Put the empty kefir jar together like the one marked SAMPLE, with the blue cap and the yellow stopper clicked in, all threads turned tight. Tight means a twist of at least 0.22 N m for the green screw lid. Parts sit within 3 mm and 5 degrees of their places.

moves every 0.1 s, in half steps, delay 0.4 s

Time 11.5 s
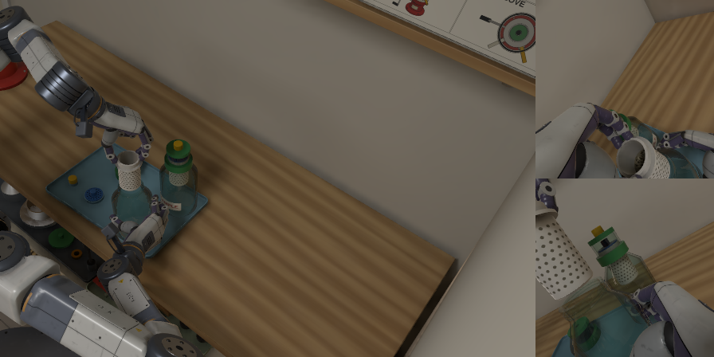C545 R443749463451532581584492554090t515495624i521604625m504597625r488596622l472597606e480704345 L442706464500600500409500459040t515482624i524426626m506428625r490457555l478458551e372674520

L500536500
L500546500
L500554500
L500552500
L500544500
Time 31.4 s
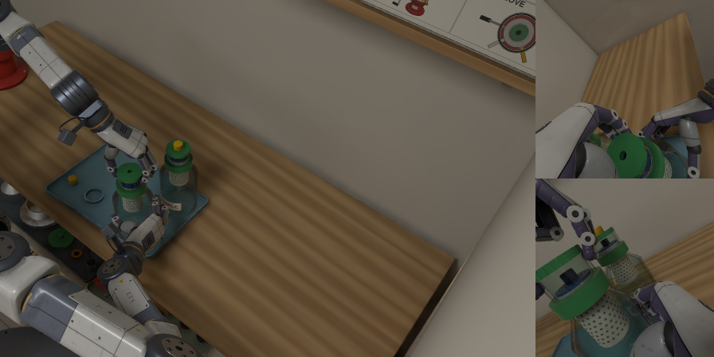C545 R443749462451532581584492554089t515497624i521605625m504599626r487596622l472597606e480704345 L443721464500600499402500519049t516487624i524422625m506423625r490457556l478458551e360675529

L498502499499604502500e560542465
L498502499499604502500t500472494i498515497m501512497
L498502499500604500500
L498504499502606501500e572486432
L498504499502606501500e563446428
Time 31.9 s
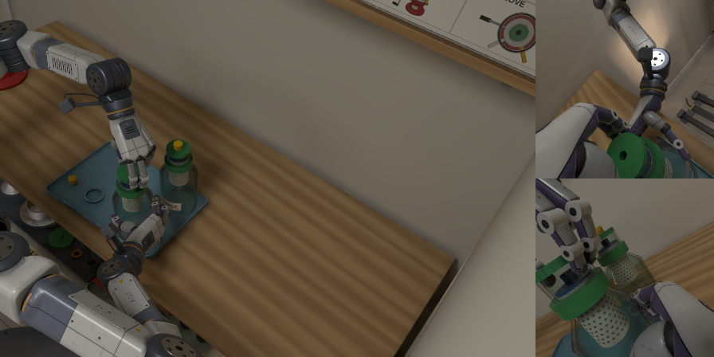C545 R443749462451532581584492554089t515497624i520604625m504599626r487596622l472597606e480704345 L443721464500600500450500586049t516487624i524422625m506423625r490457556l478458551e366690529

L498502499502604501500e557420420
L498502499503604500500e549432417
L499502502503596500500e543452422
L499502502503578502500e529448429
L499502502503552502500e514446445
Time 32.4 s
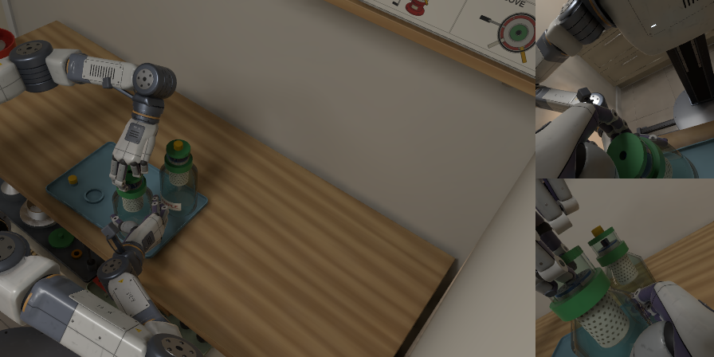C545 R443749462451532581584492554089t515497624i520604625m504599626r487596622l472597606e480704345 L442721464500600499541501591049t516487624i524423625m507423625r490457556l478458551e383689514

L500500500502526501500
hold
L499502502
hold
hold
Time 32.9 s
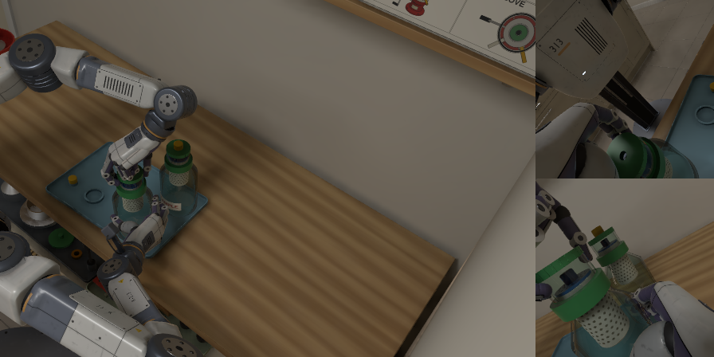C545 R443749462451532581584492554089t515497624i521604625m504599626r487596622l472597606e480704345 L442721464500600500592500539049t516487624i524423625m507423625r490457556l478458551e391674496

Le499490494
Le499480489
Le498476486
Lt500482498i498509499m500508499
Ri501492503m500490500r500497500 L500500500t500496500i500502500m500502500
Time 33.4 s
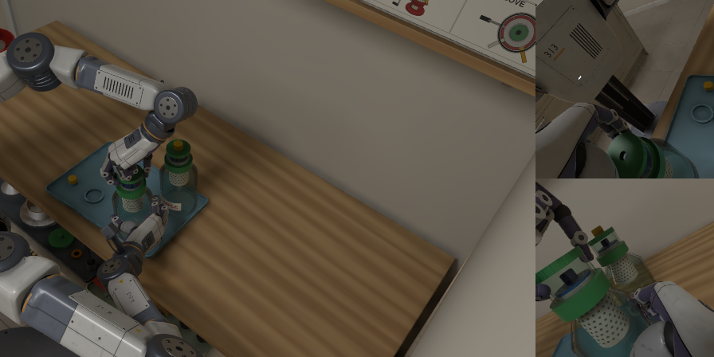C545 R443749462451532581584492554089t515497624i521604625m504599626r487596622l472597606e480704345 L442721464500600500593500536049t516487624i524423625m507423625r490457556l478458551e392673495

Lt500501500i500498500m500499500
L500500500t500503500i500496500m500496500e502506504
L500500500502492501500t500505500i500494500m500494500r500500501l500500501e500516513
L500500500502468501500m500494500r500500503l500502504e493528532
Rr501496501 L500502500500440500500t499501500i500497500r500501503l500501503e482540557
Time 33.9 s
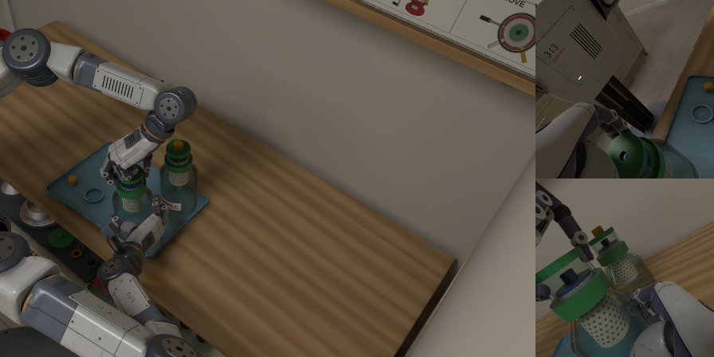C545 R443749462451532581584492554089t515497624i521604625m504598626r487596622l472597606e480704345 L442721464500600500593500536050t516488624i524422625m507422625r490457556l478458551e391669493

L500500503500416500500i499499500m500499500r500502507l501502505e468540574
L500500503500400500500t499498500r500501504l501500503e453534585
Rt500531500r500497500 L502500501500394500500r500500504l500500503
L502498501498394499500t500499500r500500502l500500502
L501498498500394497500r500500502e419476569
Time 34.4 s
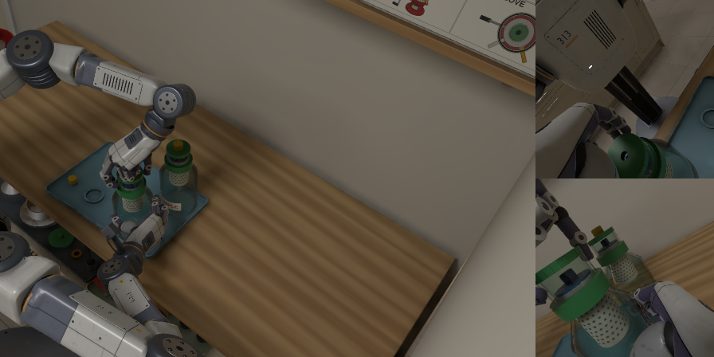C545 R443749462451532581584492554089t515497624i521605625m504598626r487595622l472597606e480704345 L442721464499600501583500556062t516493624i525416625m507416625r490458559l478460554e390675500

L500498500500394497500l500500501
L500498500498394499500r500500502l501500501e418438538
L502500501498394499500r500501501
L502500501500396497500r500501501e435390483
L500500500500400497500l500501501
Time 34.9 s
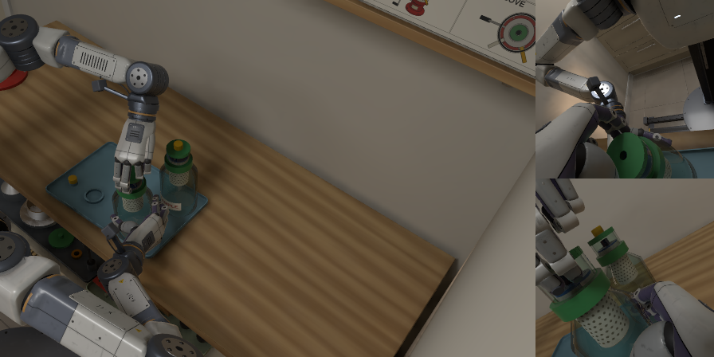C545 R443749463451532581584492554089t515497624i521605625m504598626r488595622l472597606e480704345 L442721464499600501504499600060t515491624i524416625m507416625r490459564l478460558e374677520

L500498500501400498500e463340388
L500500497500402500500e479332327
L500498500501408498500
L499498504501412498500e500408300
L500500507502410501500e506450325
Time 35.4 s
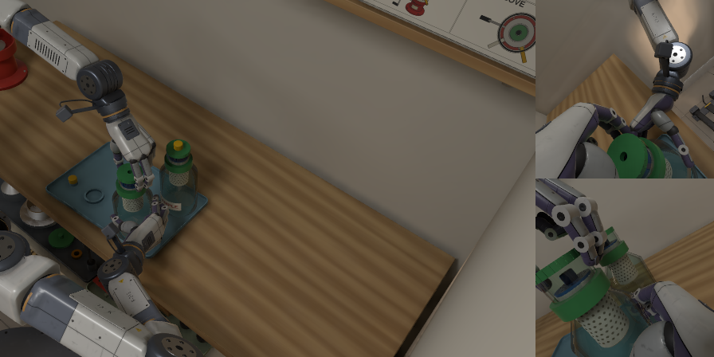C545 R443749463451532581584492554089t515497624i521605625m504598626r488595622l472597606e480704345 L443721464499600499420500560060t515491624i524416625m507416625r490460566l479460559e356653519

L500500507502406501500e514478357
L500500503503400500500e523498404
L500500500501410498500e529510456
L502500501501448498500
L500500503
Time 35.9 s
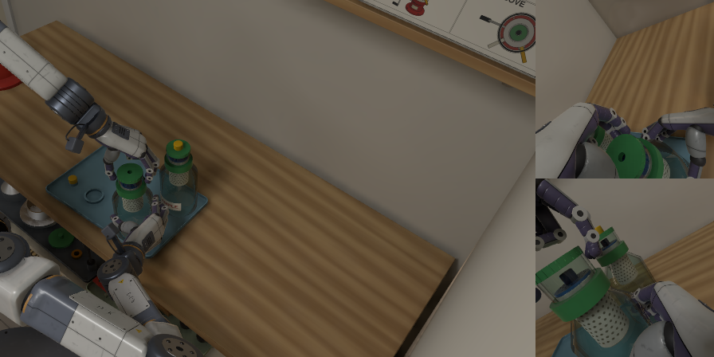C545 R443749462451532581584492554089t515497624i521605625m504598626r488595622l472597606e480704345 L443721464500600498402499481060t515491624i524416625m507416625r490460566l479461559e354623473

hold
hold
hold
Lt500495500i500505500m500505500
hold
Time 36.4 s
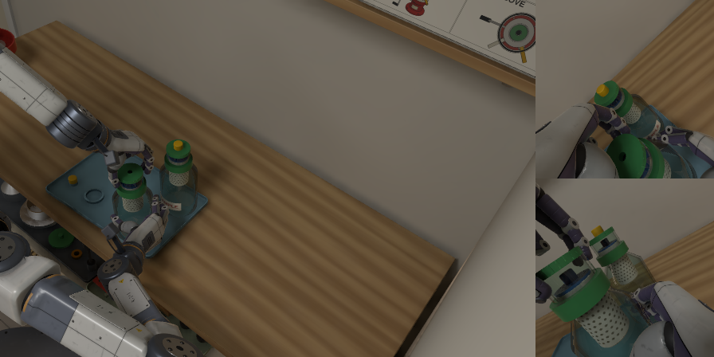C545 R443749462451532581584492554089t515497624i521605625m504598626r488595622l472597606e480704345 L443721465501600500430500429060t515491624i524416625m507416625r490460566l479461559e359624460

Lt500495500i500505500m500505500
Lt500501500i500505500m500505500
Li500505500m500502500
Lt500497500i500501500
Lt501485498i500504499m500505498r500500498l500499498
Lt502474496i499509498m500510497r500500497l501500497
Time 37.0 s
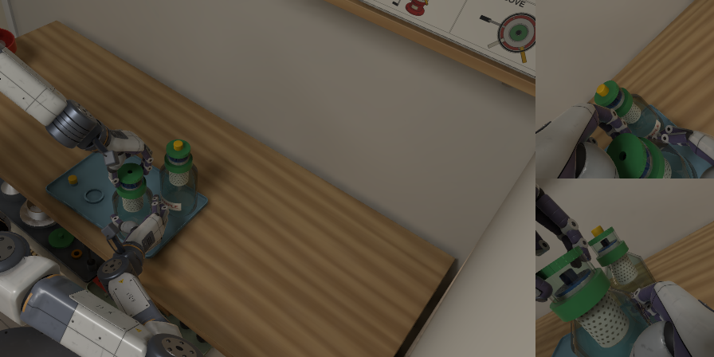C545 R443749462451532581584492554089t515497624i521605625m504598626r488595622l472597606e480704345 L443721465501600500429500429053t515489624i524421625m506421626r490460566l479461559e359624460

L500500500500510500500t502472495i499512498m499512497l501499497e499500524
L500500500500534500500t502472495i499514498m499514497r500500497l501499497e494504576
L500502500499562502500r500500497e488518637
L500502500499586502500l500500498e484552697
L500502500498598499500r500500497l500500498e486596724
L500502500498596499500e491630705
L500502500498590499500i498513498r500499497l500499498e498652667
